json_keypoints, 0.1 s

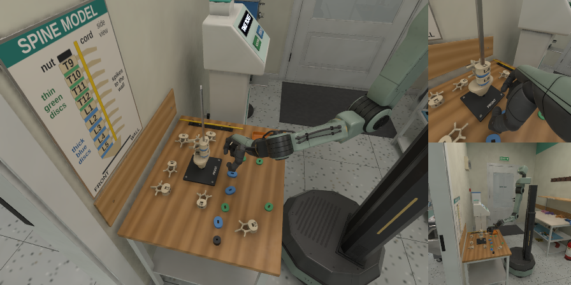R 497 373 130, 37 33 -87, 70 -71 3, 27, tips 22 23 129, 22 86 130, 8 53 90, -14 49 80. Base. Camera 179 884 825, 42 -57 -71, -81 -59 -1
{"arm": {"points": [452.8, 333.5, 234.3, 481.0, 390.2, 129.7, 513.8, 356.6, 130.9], "thumb": [21.5, 23.5, 129.5], "index": [22.3, 86.5, 130.1], "middle": [7.9, 52.6, 89.6], "ring": [-13.6, 48.8, 79.5]}, "base": [0.0, 0.0, 0.000]}

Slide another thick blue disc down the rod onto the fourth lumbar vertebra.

{"arm": {"points": [425.4, 340.0, 200.0, 446.1, 398.5, 94.8, 482.6, 369.4, 96.1], "thumb": [21.7, 24.0, 129.1], "index": [22.3, 84.1, 129.6], "middle": [7.9, 52.6, 89.1], "ring": [-13.5, 48.9, 79.5]}, "base": [-0.3, 0.0, 0.000]}
